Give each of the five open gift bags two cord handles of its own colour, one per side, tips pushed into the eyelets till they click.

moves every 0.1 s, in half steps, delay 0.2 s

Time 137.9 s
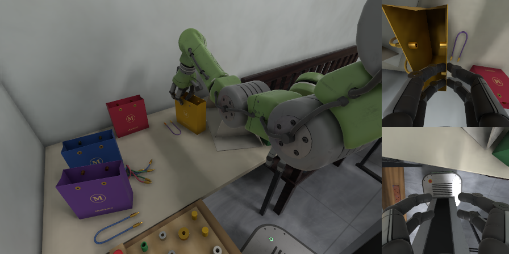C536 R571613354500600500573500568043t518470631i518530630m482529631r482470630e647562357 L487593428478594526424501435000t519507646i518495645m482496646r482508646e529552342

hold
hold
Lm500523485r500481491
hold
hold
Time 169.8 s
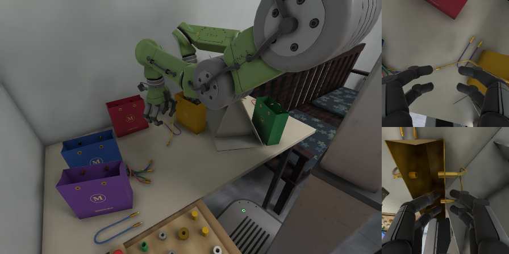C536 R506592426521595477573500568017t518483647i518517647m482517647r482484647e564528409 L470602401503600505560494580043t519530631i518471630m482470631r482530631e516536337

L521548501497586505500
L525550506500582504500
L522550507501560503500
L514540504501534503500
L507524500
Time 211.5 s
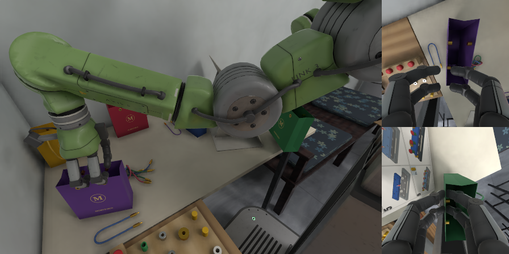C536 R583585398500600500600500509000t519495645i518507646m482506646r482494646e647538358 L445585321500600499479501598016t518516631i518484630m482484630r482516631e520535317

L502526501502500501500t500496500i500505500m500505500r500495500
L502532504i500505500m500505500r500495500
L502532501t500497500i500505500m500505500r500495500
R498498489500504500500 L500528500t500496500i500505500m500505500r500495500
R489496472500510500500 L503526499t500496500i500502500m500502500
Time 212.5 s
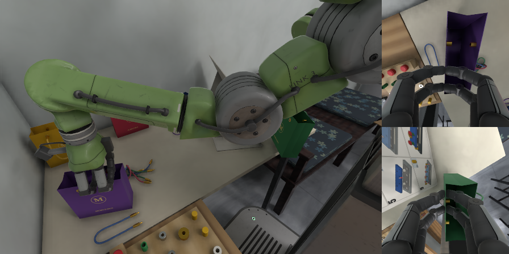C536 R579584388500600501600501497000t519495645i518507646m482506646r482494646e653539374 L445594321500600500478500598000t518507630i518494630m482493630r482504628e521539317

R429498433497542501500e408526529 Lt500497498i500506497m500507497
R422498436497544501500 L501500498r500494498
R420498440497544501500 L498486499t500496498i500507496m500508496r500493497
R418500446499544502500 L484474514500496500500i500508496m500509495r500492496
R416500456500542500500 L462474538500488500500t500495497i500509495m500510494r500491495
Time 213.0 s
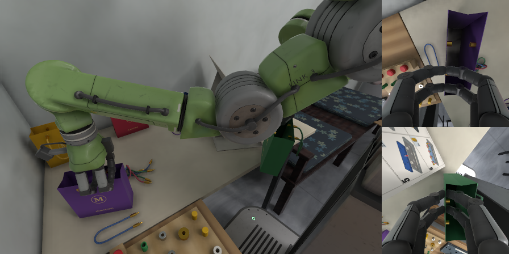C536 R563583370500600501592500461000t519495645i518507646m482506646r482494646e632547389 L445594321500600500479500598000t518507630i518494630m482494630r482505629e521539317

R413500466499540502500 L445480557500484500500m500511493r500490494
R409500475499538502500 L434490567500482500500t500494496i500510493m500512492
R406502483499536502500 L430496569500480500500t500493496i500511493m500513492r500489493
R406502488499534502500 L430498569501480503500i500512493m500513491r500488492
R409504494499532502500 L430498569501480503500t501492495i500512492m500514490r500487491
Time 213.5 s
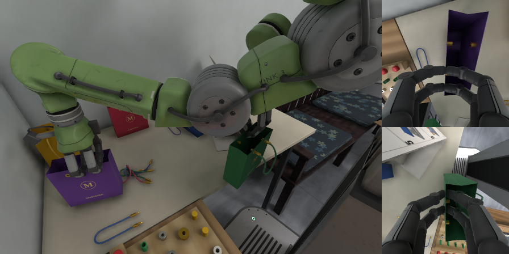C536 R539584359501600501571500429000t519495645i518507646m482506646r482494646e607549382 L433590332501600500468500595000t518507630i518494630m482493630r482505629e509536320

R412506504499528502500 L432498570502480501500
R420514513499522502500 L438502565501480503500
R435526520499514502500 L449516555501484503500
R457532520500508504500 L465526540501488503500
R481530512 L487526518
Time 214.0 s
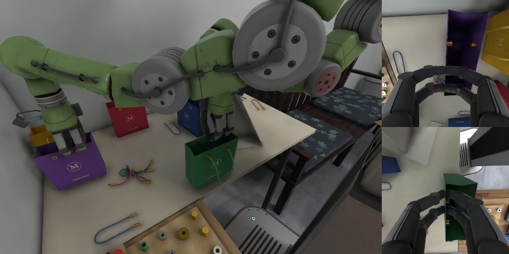C536 R514586358501600500549500413000t519495645i518507646m482506646r482494646e584549376 L414591350501600499451501587000t519507630i518494630m482493630r482505629e488531329

R498520503 L502522501
L508522495t499494497r500487493
R501502503
R498502503 L507522497501500498500
Re503476502 Lt500492495i500514492m500514492r500488494
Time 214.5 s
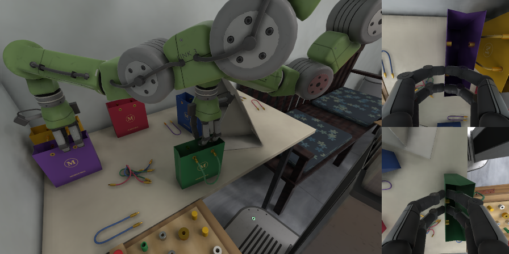C536 R509592360500600500546500411000t519495645i518507646m482506646r482494646e581551376 L409593356499600500447500585000t519506629i518493630m482493629r482505628e483528333

hold
hold
Rt500514493i500478488
hold
hold
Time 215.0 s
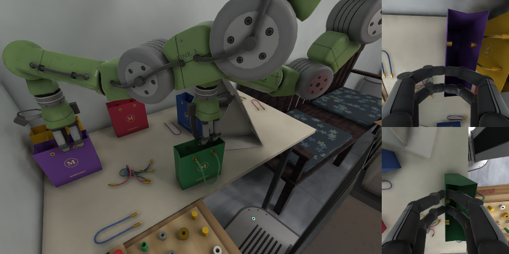C536 R508592360499600500546500411000t519495645i518507646m482506646r482494646e581551376 L409593356499600500447499585000t518506629i518493630m482493629r482505628e483529333

hold
hold
hold
L500500500500500500500
hold
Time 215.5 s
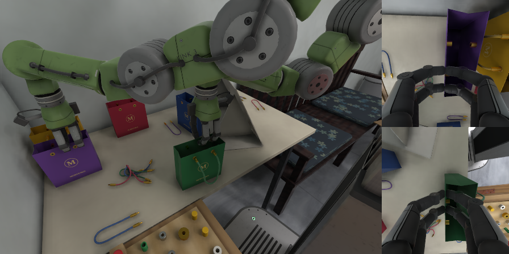C536 R508592360499600500546500411000t519495645i518507646m482506646r482494646e581551376 L409593356499600500447499585000t518506629i518493630m482493629r482506628e483529333

hold
R503500499500500500500
hold
L503496499
hold
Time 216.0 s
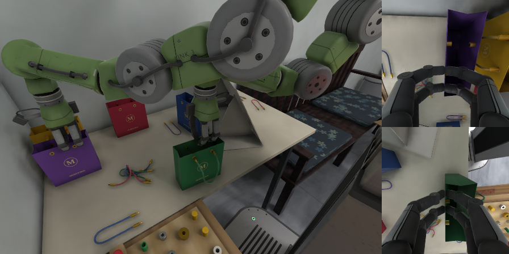C536 R508592361500600500546500411000t519494646i518507646m482506646r482494646e581551376 L408593357499600500447500585000t518506630i518493630m482493630r482506628e482528333

hold
Ri500479488m500481489
Rt500513493i500480488m500482489r500518490
Rt500512493i500480489m500482490r500517491 Lt500493495
Rt500505497i500491496m500492496r500508496 Lt500497498i500507496m500507496r500494497
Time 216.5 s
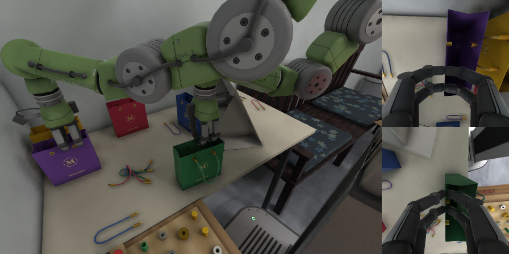C536 R508592361500600500546500411000t519494646i518507646m482506646r482494646e581551376 L408593357500600500447500585000t518506630i518493630m482493630r482506629e482528333

Rt500499500i500501500m500501500r500499500 L503498499t500501500i500501500m500501500r500499500
Rt500498500i500503500m500502500r500498500 Li500499500m500499500r500501500
Rt500498500i500503500m500502500r500498500 Lt500501500i500498500m500498500r500502500
Rt500498500i500503500m500502500r500498500 Lt500502500i500497500m500498500r500502500
Rt500497500i500503500m500503500r500497500 Lt500503500i500497500m500497500r500503500
Rt500491501i500509501m500509501r500491501 Lt500508500i500492500m500493500r500508501
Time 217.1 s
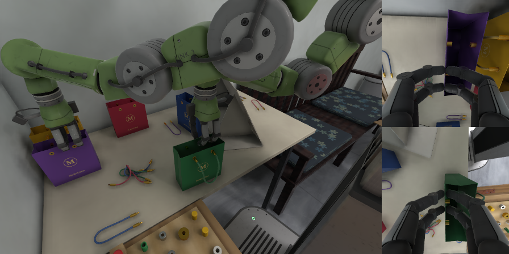C536 R508592360500600500546500411001t519492646i518509646m482508646r482491646e581551376 L408593356499600500447499585000t518508630i518492631m482491631r482507629e482528333

Rt500487501i500512501m500513501r500487501 Lr500508501
hold
Rr500494500
Rm500503500
hold
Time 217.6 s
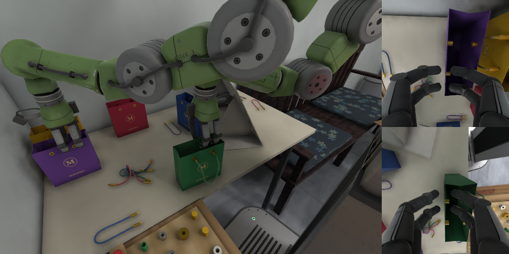C536 R508593360500600500546500411025t519479647i518521647m482520647r482479647e581551376 L408593356499600500447499585016t518516630i518484631m482484631r482515630e483528333

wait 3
Lr500500501
R503486499 L507492497
R503466499 L511484493
R503444507500494500500 L522476488501494498500
R501428522499484502500 L537468479502482497500
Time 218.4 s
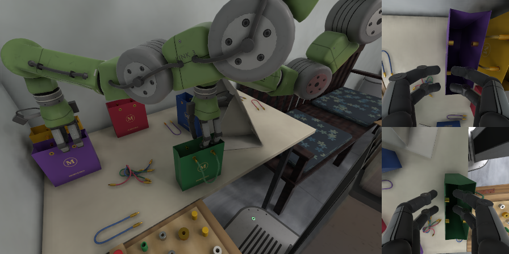C536 R508590360500600500546500411029t519477647i518523647m482523647r482477647e581551376 L409592356499600500447499585017t518517630i518483631m482484631r482517631e483528333

R497430553495464504500 L558492468506468499500
R494444588493438507500 L582534457506454499500
R490458612492422509500 L597566452504446498500
R486466619489416510500 L598576453501446498500
R484476618487416506500 L593582457498450499500
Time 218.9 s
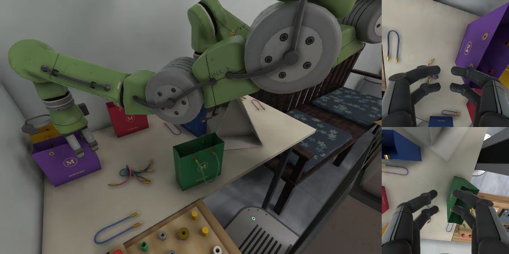C536 R506574374496600495573500432029t519477647i518523647m482523647r482477647e580543380 L423593348500600504426497567017t518517630i518483631m482484631r482517631e495535327

R482484619487416506500 L590586462495452497500
R482498619488414504500 L577580468495460497500
R485518616487414501500 L560564476495470497500
R485534616487416499500 L537540486497482498500
R484546615488418497500e431422568 L518516495498492499500e508506498
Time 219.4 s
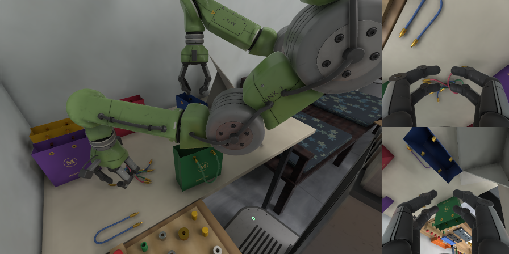C536 R502571406502598480600499503029t519477647i518523647m482523647r482477647e573532393 L446615338500600502405500530017t518517630i518483631m482484631r482517631e519548320

R486546597490430496500 Le503502499
R489538573494446498500
R494526543497464501500
R499510516
hold
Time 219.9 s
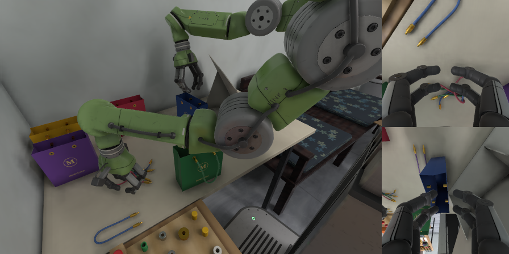C536 R498582432519595475579500561029t519477647i518523647m482523647r482477647e556515410 L449618337501600500403501524017t518517630i518483631m482484631r482517631e523550319

R504498498
hold
hold
hold
hold
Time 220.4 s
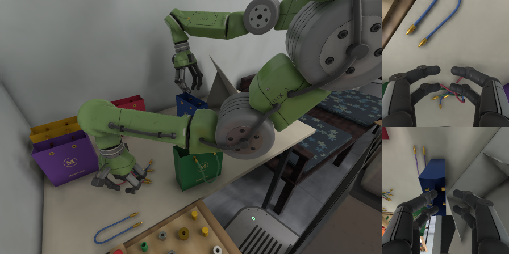C536 R498582433520595476577500564029t519477647i518523647m482523647r482477647e554515411 L449618336501600501403501524017t518517630i518483631m482484631r482516631e523549319

hold
R507496497
R508496498
hold
hold
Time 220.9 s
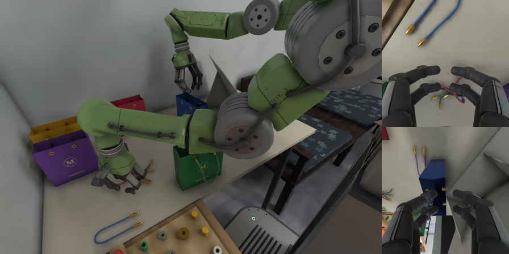C536 R498582432519595477577500564029t519477647i518523647m482523647r482477647e554515411 L449618337501600501403501524017t518517630i518483631m482484631r482516631e523549319

hold
R502506501t500504500i500496500m500497500r500503500 L504496486498518499500t500503500i500497500m500496500r500503500
R503512499t500505500i500495500m500495500r500505500 L509494468498540499500t500509500i500491500m500491500r500509500
R503520499t500505500i500495500m500495500r500505500 L510492450498560496500t500512500i500488500m500487500r500513500
R503526499500500500500t500505500i500495500m500495500r500505500 L514492438496572495500i500490500m500490500
R503528499t500505500i500495500m500495500r500505500 L514496433495578497500
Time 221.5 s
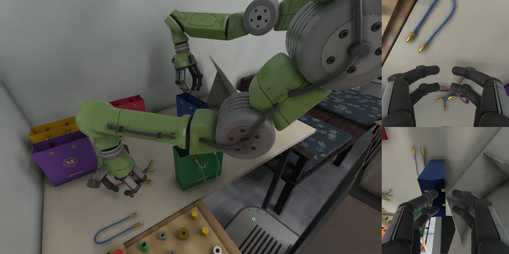C536 R499584433520595476577500564023t519480647i518520647m482521647r482480647e554515411 L449618333501600500407502538024t518520630i518480631m482480631r482519631e524549318

R503528499t500505500i500495500m500495500r500505500 L515502439495578497500
R503524499t500505500i500495500m500495500r500505500 L512514455497558498500
R502516501t500505500i500495500m500495500r500505500 L508524472497534498500
R503508502t500505500i500494500m500495500r500505500 L506518487497516501500
R504502500t500505500i500494500m500495500r500505500
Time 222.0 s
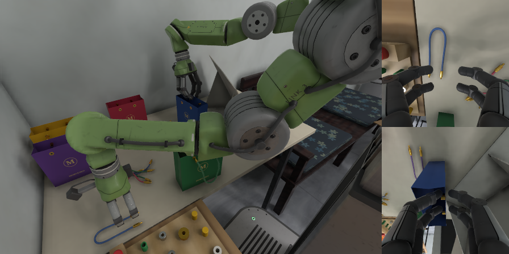C536 R499591432520595476577500564009t519488647i518513647m482513647r482487647e553518412 L452618318503600495449506586043t518530630i518471631m482470631r482530631e527548316

Rt500505500i500494500m500495500r500505500
Rt500501499i500498499m500499499r500501499
Rt500507497i500490495m500491496r500509496
Rt500512493i500481490m500483491r500517491
R503500499t500516491i500477487m500478488r500522488
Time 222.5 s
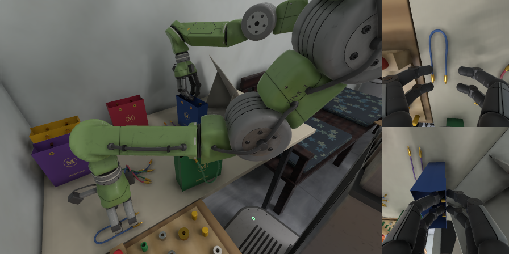C536 R499592433520595476577500564000t519493647i518508648m482508647r482492647e553519412 L453621316502600494455507589043t518529630i518470631m482470631r482530631e528548316

hold
R503500499m500480489r500520489
hold
hold
L503504499t500496501i500503500m500503500r500497500
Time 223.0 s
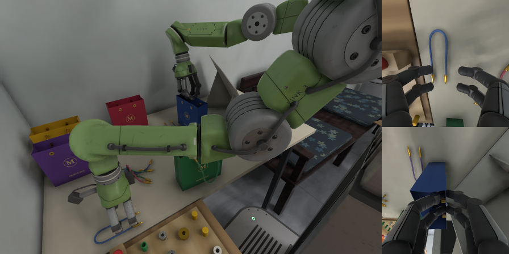C536 R499592433520595476577500564000t519495646i518507646m482506646r482494646e554519411 L452621316502600494455507589043t518529630i518470631m482470631r482530631e528548316

L503510499501498498500t500494501i500505500m500505500r500494500
L503514499t500494500i500505500m500505500
L503518499i500505500m500505500r500494500
L503520499i500505500m500505500r500494500
L503518499i500505500m500505500r500494500
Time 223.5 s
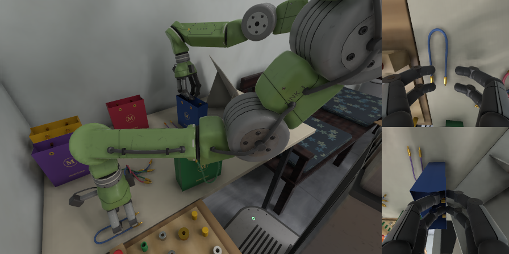C536 R499592433520595476577500564000t519494646i518507646m482506646r482494646e553519412 L453623316503600494454507589032t518524631i518475631m482475631r482525631e527549316

L504514500t500498500i500505500m500505500r500494500
L503512499t500497500i500505500m500505500r500494500
L502510501t500496500i500505500m500505500r500494500
L503508499t500496500i500505500m500505500r500494500
Lt500496500i500505500m500505500r500495500
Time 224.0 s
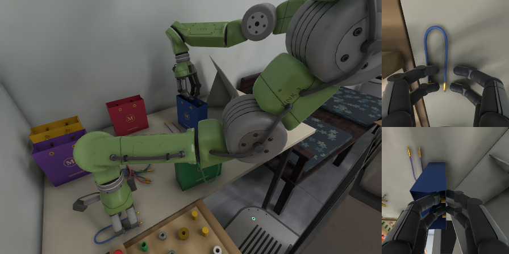C536 R499592433520595476577500564000t519494646i518507646m482506646r482494646e554519411 L452628316503600494454507588022t518520631i518482631m482483630r482516631e526549316

Lt500497500i500505500m500504500r500495500
Lt500496500i500505499m500504500r500495500
Lt500496501i500505500m500504501r500495501
Lt500496501i500505500r500500501
Lt500496500i500505500m500499500r500501500
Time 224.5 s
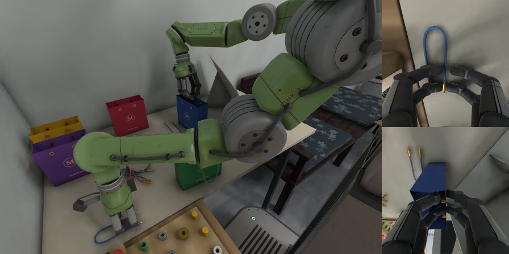C536 R499592433520595476577500564000t519495646i518507646m482506646r482494646e553519412 L452628316503600494454507588009t518514630i518490630m482488630r482508630e526550316

Lt500495500i500505500
Lt500495500i500505500
Lt500496500i500505500
Lt500498498i500506496m500504498r500495497
Lt500497498i500507496m500506498r500494497
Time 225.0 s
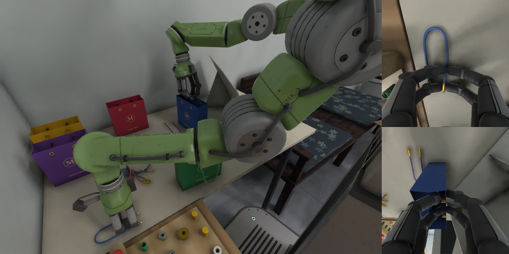C536 R499592433520595476577500564000t519494646i518507646m482506646r482494646e553519412 L452628316503600494454507588000t518509631i518494631m482488630r482509630e526550316

hold
Lt500496498i500507496r500495498
L504504500t500495497i500508495m500506497r500494497
L504492500i500509495m500507497r500493497
L503474502500498500500t500494497i500509494m500508496r500493496
L502450515500496500500t500494496i500510493r500492495
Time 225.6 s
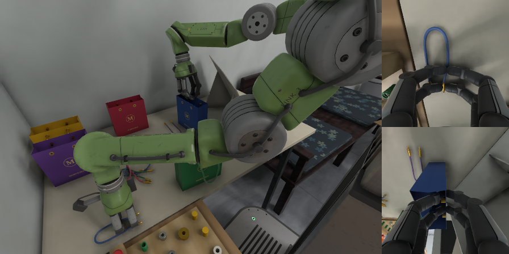C536 R499592433520595476577500564000t519494646i518507646m482506646r482494646e553519412 L452628316503600494454507588000t518509630i518495631m482488630r482507630e526550316

L503434533502494501500t500493496i500511493m500510495r500491495
Ri500477487r500519490 L505422555503490502500i500512492r500490494
L503414573506488502500t500492495m500511494
L505414581508486503500t500491495i500514491m500512494r500488493
L509416584508486503500t500491494i500514490m500513493r500488492
